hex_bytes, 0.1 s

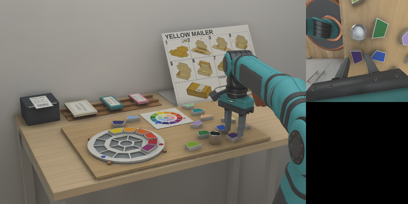R 264 621 1369, 0 100 0, -63 0 78, 44. Camera 667, 0 36 93, 100 0 0

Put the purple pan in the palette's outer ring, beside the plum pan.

7FD80582E8008008009A2
